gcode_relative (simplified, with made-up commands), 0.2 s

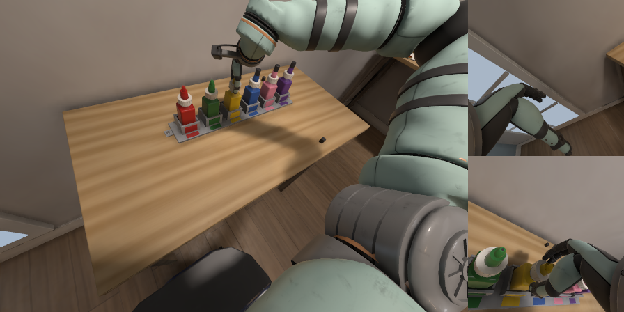R 563 -330 123, 0 0 -100, 87 -50 0, 45, tips 12 11 104, 18 68 105, 3 68 105. L 441 388 285, 0 0 -100, -95 -30 0, 81, tips 13 10 103, 18 -89 104, 3 -90 105. Base. Camera 216 -46 406, 38 -41 -83, -53 -83 17

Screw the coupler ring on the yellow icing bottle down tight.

T1 G91 G1 X0.0 Y-0.5 Z0.1 A0.1 B0.3 C22.8 S39.2
T1 M100 (index) 0.0 -1.0 0.0
